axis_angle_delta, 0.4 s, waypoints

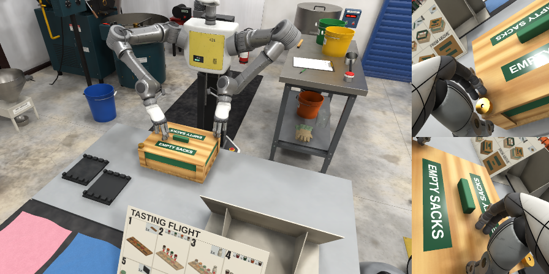R 731 -24 128, 1 1 -100, 65 76 1, 55, tips 13 15 134, 26 86 135, 7 87 135, -11 43 71. L 627 233 132, 1 -1 -100, -99 -14 -1, 44, tips 14 -20 134, 26 -81 135, 7 -81 135, -11 -43 71. Base. Camera 1700 489 918, -77 -23 -60, -30 95 2

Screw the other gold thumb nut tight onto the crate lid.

right position: 0.1 0.0 -0.2; rotation: 0.64 -0.76 -0.12 0.4; gripper: 5.5; thumb: 0.0 0.0 0.0; index: 0.0 0.0 0.0; middle: 0.0 0.0 0.0; ring: 0.0 0.0 0.0
left position: 0.0 -0.1 -0.2; rotation: 0.00 0.01 1.00 33.9; gripper: 4.5; thumb: 0.0 0.1 -0.1; middle: 0.0 0.0 0.0; ring: 0.0 0.0 0.0
base: 0.0 0.0 0.0
